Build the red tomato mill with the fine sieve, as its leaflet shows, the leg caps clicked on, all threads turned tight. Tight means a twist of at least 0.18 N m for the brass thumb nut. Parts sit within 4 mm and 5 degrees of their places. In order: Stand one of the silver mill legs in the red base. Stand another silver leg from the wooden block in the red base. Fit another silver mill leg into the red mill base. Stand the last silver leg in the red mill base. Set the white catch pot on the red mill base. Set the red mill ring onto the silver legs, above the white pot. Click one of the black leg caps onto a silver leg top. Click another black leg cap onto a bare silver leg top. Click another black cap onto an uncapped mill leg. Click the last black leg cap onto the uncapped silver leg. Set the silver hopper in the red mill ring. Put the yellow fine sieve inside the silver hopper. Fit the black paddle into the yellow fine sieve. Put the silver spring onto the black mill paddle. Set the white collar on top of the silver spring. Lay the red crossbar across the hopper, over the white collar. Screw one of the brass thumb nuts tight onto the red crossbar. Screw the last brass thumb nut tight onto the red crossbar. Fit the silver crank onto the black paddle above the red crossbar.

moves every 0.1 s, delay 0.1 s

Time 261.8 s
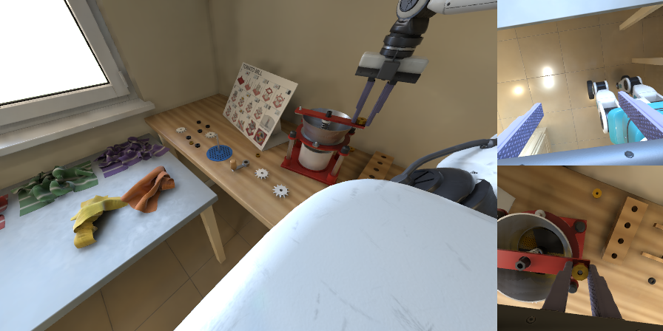C543 R587563366500600501583500444026e603491292 L419542214500600500571500571128e416489141 E454543

R499500500500519500500
R499500500500519500500
R500500500500518500500
R500500500500518500500e502503500
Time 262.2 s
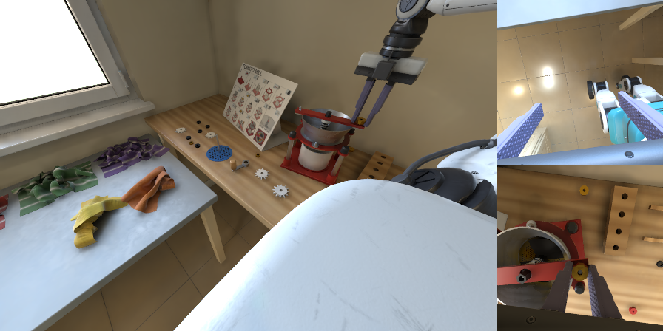C543 R587563366500600500563500423026e603490292 L419542214500600500571500571128e416490141 E454543

R500500500500519500500e505507501
R500500500500519501500
R500500500500519501500
R500500500500519500500e500500500
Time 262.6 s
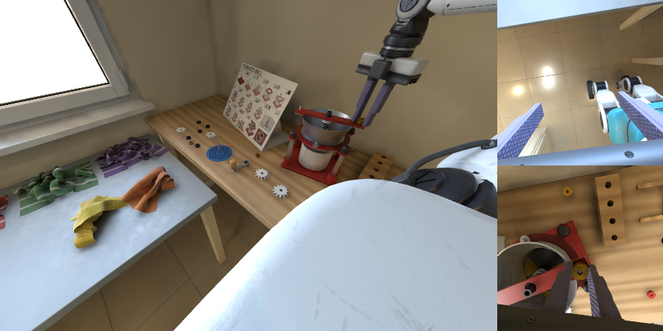C543 R587563366499600500539500408025e603491292 L419542214500600500571500571128e416490140 E454543

R500500500500519500500e503505501
R500500500500519500500
R500500501500519500500
R500500501500519500500
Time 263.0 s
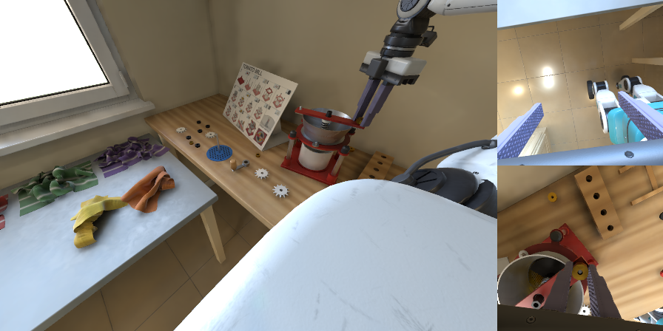C543 R587563365500600500512500401025e603491292 L419542214500600500571500571128e416489141 E454543

R500500500500499500500
hold
hold
hold
